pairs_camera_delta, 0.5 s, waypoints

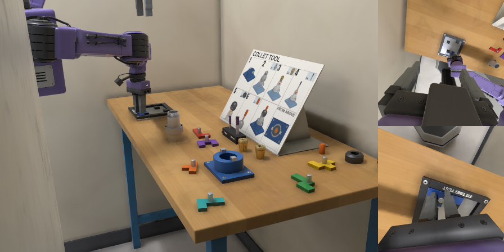R -203 -69 1610, 4 95 32, -76 -18 62, 19. L -186 -471 1617, 4 95 32, 45 27 -85, 94. Base. Camera 1333, -4 -95 -32

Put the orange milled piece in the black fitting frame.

R: position x=-1 y=-18 z=-8 rotation rx=-0.1 ry=+0.0 rz=+0.0 grip=+1 | L: position x=+0 y=+0 z=+0
